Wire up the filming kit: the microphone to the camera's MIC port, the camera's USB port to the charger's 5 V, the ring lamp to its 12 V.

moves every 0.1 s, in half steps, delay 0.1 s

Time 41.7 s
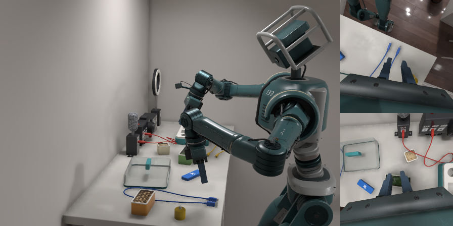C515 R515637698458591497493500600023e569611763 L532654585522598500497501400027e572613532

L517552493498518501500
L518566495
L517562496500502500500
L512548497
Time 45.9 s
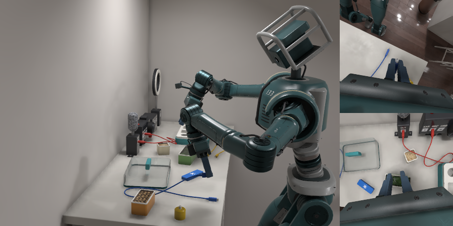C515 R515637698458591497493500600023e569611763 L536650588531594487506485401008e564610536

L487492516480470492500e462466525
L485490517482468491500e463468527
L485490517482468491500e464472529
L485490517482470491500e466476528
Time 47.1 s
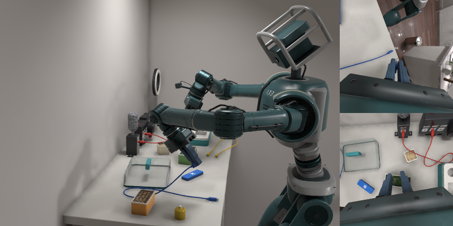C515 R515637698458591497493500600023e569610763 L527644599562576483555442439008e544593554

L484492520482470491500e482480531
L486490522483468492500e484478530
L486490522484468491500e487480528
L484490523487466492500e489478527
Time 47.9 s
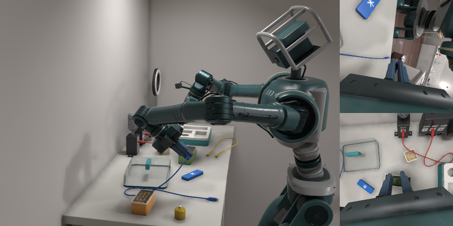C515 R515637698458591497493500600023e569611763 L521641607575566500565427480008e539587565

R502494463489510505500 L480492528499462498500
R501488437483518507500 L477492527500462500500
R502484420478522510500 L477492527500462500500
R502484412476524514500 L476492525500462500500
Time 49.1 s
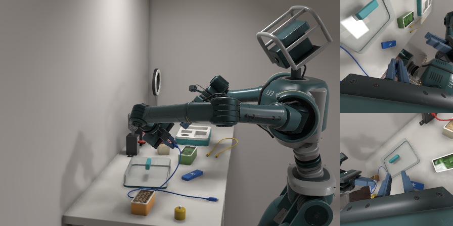C515 R516628656436575484527542586028e554615733 L506636624552566555557426534008e543586559

R501482415476522514500e485456433 L475492524500460500500
R497488423477520513500e490464435 L474494522500462500500
R487496434481518511500e495476441 L474492522500464500500
R473510453487512506500e498492461 L477492520500470500500
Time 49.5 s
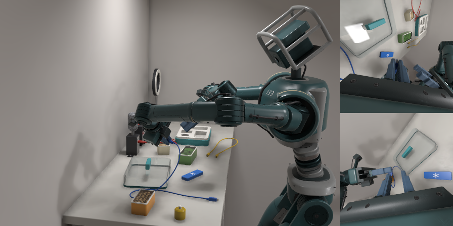C515 R516624636426564483537561570028e551606719 L500634629533565568544426550008e546585555

R464524471492506503500 L484494513500478500500
R462528487 L490498507500488500500
R471522493
R483512497
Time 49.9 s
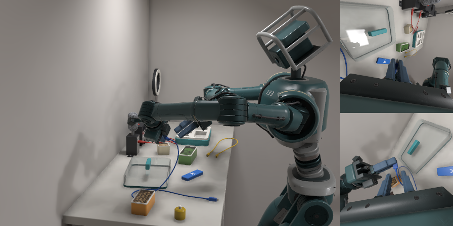C515 R510627629423561483539567563028e551607712 L497632632521565573535425557008e547584553

hold
hold
hold
R489508498
R476516497
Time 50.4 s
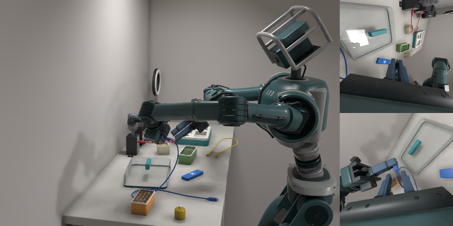C515 R507630628422561483539567564028e551607712 L496633633521565573535425557008e547584553

R472518497501502497500
R477514498
R483512497
R486512497
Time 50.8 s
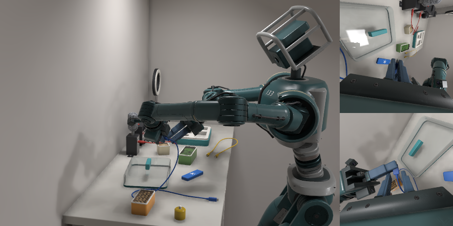C515 R503632628423562484540566563028e551609711 L496633633521565573535425557008e547584553

hold
L501498502500500500500
R498502501500500500473
hold
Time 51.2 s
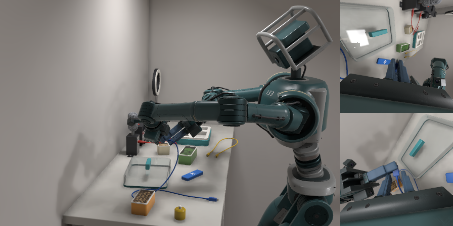C515 R501634627423562484540566563028e551609711 L496633632521565573535425557008e547584553

L503498501
R497502499
hold
hold
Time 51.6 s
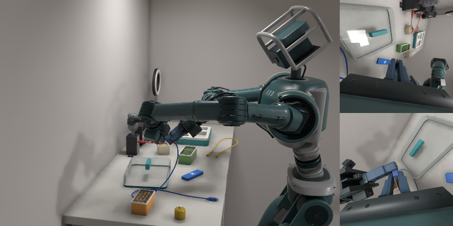C515 R501634627423562484540566563016e551609711 L496633632520566573535426557008e547584553

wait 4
L504498502500500500515
hold
hold
hold
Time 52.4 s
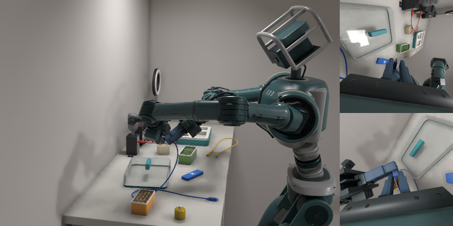C515 R500634627423562484540566563015e551610711 L497632633520566573535426557022e548584553

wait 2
L498496494
L495486482
R501498504503498501500 L492476469499504503504
R499498513509496496500 L495472463499508506500
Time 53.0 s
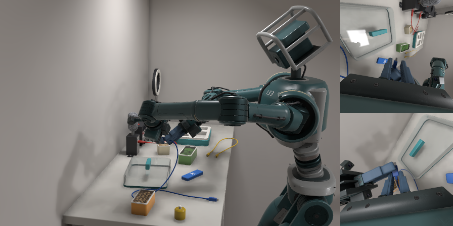C515 R500634627423562484540566563015e551610711 L496631631520566573535426557023e548584552

R498496526517492493500 L501480466497516509500
R497494535525486491500 L511496476494524516500
R496492541528484488500 L518510483493530519500
R495492544532484486500 L520514487493532522500
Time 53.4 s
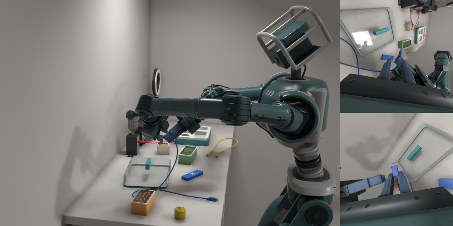C515 R500634631426565486539559571015e551607714 L496627625523568570543429555027e549583551

R495492544533484488500 L519514485493532522500e501490502
R495494544531484489500 L517514486493532522500
R497494545531484489500 L517514486493532522500
R495492547533484488500 L517514486494532521500
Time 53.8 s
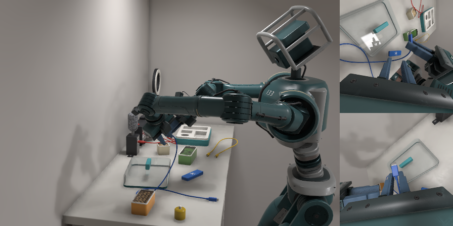C515 R499632641434575494533536588015e551601717 L500630621527576559568442545027e550582551

R495492544533484488500 L517512486494532521500
R495492544530484487500 L517512486493532519500
R496494541527486490500 L517512486493532522500
R496494534522488493500 L516514484493532522500
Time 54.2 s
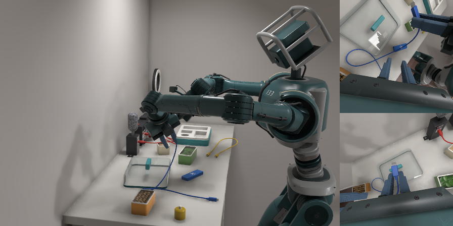C515 R498631650441580505524512596015e551595720 L504633618528583549584455529027e551582550

R499496520516492494500 L516514484493532522500
L516512484493532519500
L514512486494532521500
R500500500 L514512486493530522500e512494489
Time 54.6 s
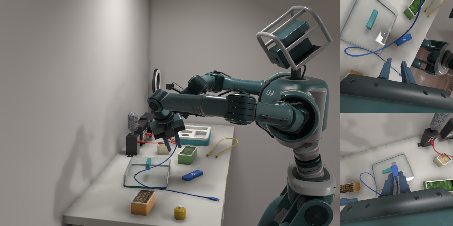C515 R497630655444582510518500598015e551593721 L507636615525589538595469510027e552582548

L514512486493530522500e514494488
L514512486493532522500e512496489
L514514486493532519500
L514512486493532519500
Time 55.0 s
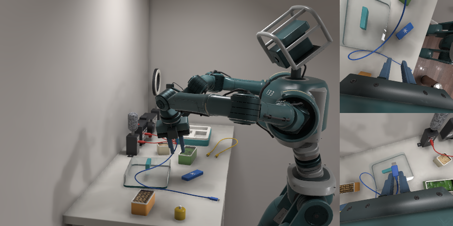C515 R498630655444582510518500598015e551593721 L510638612518594529598485489027e555581546

L514512486495532518500
L516512487497534517500
L517512486496534512500
L518512488497534509500
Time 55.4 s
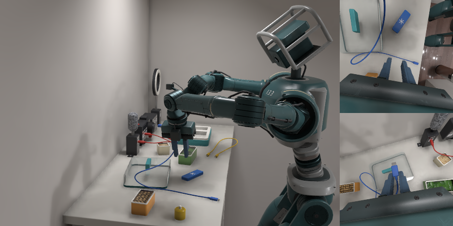C515 R497630655444582510518500598015e551593721 L514641610511597521594497466027e558582543

L520512487499536506500
L520512487499538503500
L520512487500538500500e505500497
L520512487500538500500
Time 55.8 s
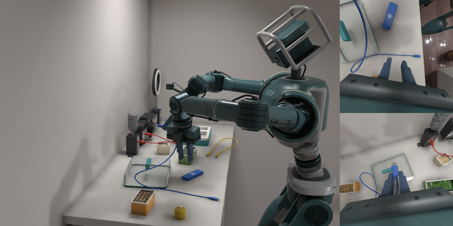C515 R497630655444582510518500598015e551593721 L518644607511598517582500443027e560584541

L520510487500538500500
L522512486500538500500
L522512486500540500500
L522512486500540500500
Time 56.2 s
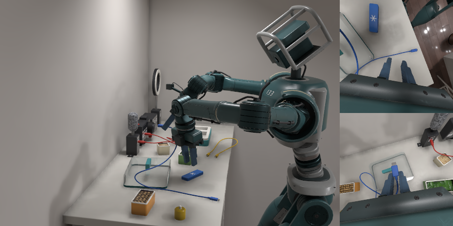C515 R497630655444582510518500598015e551593721 L522646604515598513563500423027e561585540

L520512487499538498500
L520512487499538498500
L520512487500538500500
L519512485502538499500
